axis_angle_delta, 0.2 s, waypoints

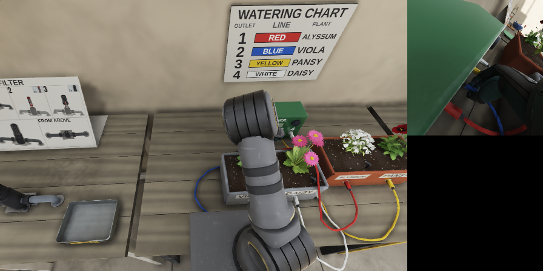R 483 -153 885, 24 10 -97, 3 -99 -10, 8, tips 12 30 104, 19 52 105, 5 51 105. Base. Head -3 53. Camera 13 155 1558, 60 -3 -80, -5 -100 0

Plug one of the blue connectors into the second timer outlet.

position: 0.3 0.0 0.0; rotation: 0.03 -0.01 1.00 0.1; gripper: 0.0; thumb: 0.0 1.9 -0.8; index: -0.1 -1.1 -0.4; middle: 0.0 -0.9 -0.5
base: 0.0 0.0 0.0
